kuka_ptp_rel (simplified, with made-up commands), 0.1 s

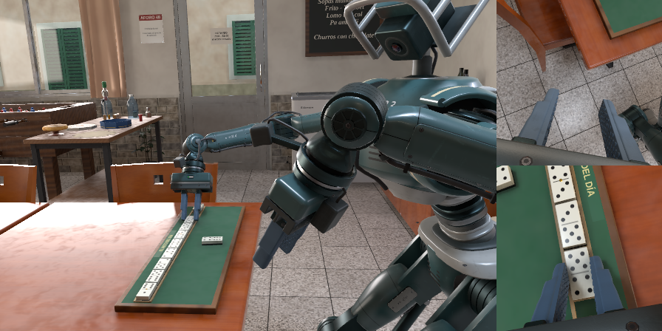R joints 73 44 -79 72 -73 70 -63, 563 -206 783, 5 52 -85, 99 -11 0, 24. L joints 110 101 -91 121 -75 79 -18, 368 386 951, 39 -31 -86, -63 -77 -1, 44. Torso joints 277. Base. Camera 401 892 1187, 0 -97 -23, -100 1 -3

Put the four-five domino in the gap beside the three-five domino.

R: PTP_REL {A1 -0.03, A2 0.08, A3 0.06, A4 0.08, A5 0.05, A6 -0.07, A7 -0.06}
R: GRIP(38.8)
